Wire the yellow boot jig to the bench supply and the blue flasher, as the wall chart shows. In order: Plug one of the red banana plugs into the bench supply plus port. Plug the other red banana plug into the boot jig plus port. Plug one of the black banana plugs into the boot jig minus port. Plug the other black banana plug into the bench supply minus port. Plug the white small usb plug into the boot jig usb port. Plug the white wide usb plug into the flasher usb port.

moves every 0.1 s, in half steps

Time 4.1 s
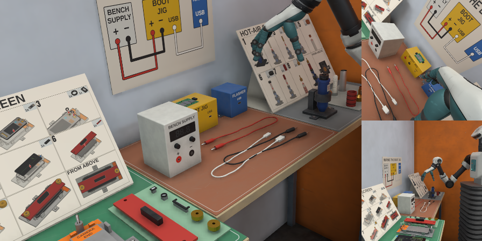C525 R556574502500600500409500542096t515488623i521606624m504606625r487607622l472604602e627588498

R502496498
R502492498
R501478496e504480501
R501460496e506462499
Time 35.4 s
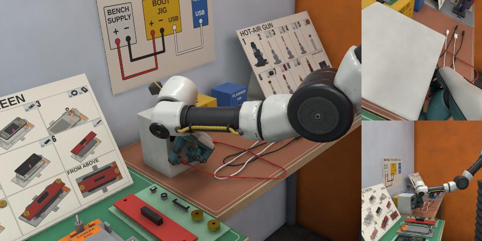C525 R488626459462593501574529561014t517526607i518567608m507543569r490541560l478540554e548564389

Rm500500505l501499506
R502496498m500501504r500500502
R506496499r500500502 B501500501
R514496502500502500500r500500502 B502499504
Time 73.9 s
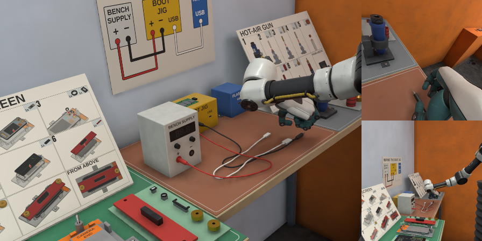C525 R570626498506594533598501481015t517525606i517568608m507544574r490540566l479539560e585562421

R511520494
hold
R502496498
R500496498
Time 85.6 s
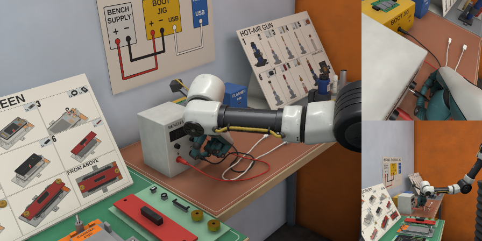C525 R498626464459591500564529571000t518535606i519555608m507545562r490543556l478542551e568575398

R496494501t503516491i503485490
R500494498
R503496493
R505496493495504495500
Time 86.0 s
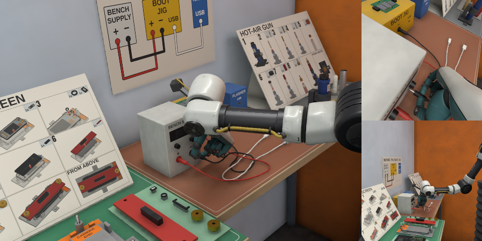C525 R499626463459591501564529571000t519535606i519554608m507545562r490543556l478542551e569575398

R505498491490506489500t502513493i502487491
R503496492488508490500t502508496i501491494
R503496492488506490500t502507497i501493495
R503496493493504493500
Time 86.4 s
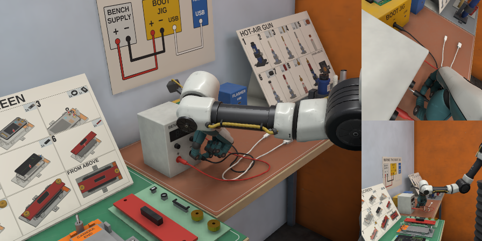C525 R500626462465594495570529566000t520535607i519554608m507545562r490543556l478542551e564574399

R501496496497502496500
hold
hold
hold
hold
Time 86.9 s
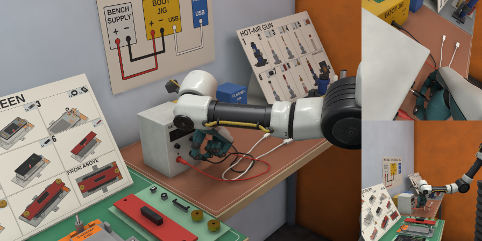C525 R500626462467594495571529565000t520535607i519554608m507545562r490543556l478542551e563573399

R502498498503496504500
R500498500507492507500
R500496502
R497494505
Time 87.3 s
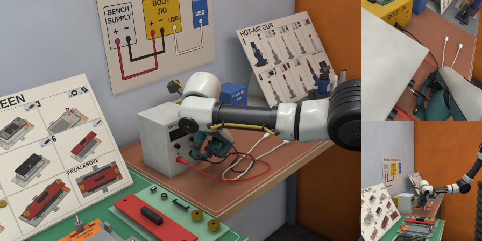C525 R500626462464593496567529568000t520535607i519555608m507545562r490543556l478542551e566574399

R495496505
R495498505
R495496505
R495496505
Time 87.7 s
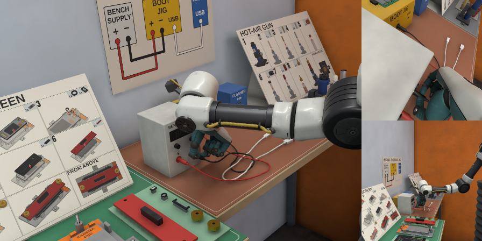C525 R498626464464593496567529568000t520535607i519555608m507545562r490543556l478542551e564573399

hold
hold
Rt500509496i501491495
Rt501510495i502489494
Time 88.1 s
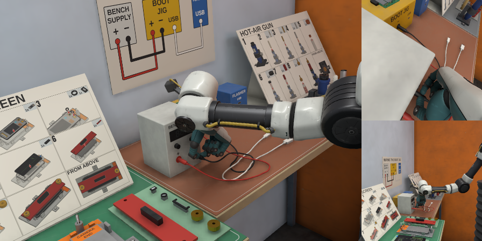C525 R498626464464593496567529568000t519535607i519555608m507545562r490543556l478542551e564573399

Rt501509495i502491494
R498496500t501508496i502492495
R496494503t501511494i502489493
R493492505t501513493i502487491
